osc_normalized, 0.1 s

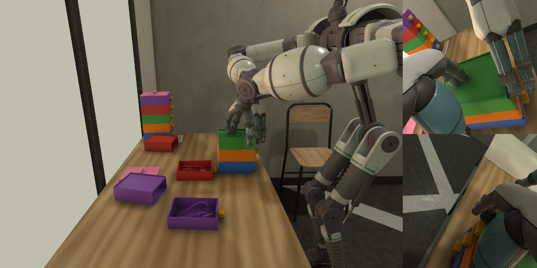R 452 142 145, -2 -1 -100, 0 100 -1, 119, tips 21 -19 149, 30 135 151, 7 135 152. L 542 257 174, 1 -2 -100, -34 94 -2, 119, tips 21 19 149, 30 -135 151, 5 -136 151. Base. Camera 663 1264 509, 3 -95 -31, -100 -2 -3

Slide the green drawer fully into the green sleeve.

[-0.002, -0.001, 0.002, 0.000, 0.000, 0.000, -1.00, 0.000, 0.000, 0.000, 0.000, 0.000, 0.000, 0.000, 0.000, 0.000, 0.000, 0.000, 0.000, 0.000, 0.000, 0.000, -1.00, 0.000, 0.000, 0.000, 0.000, 0.000, 0.000, 0.000, 0.000, 0.000, 0.000, 0.000, 0.000]
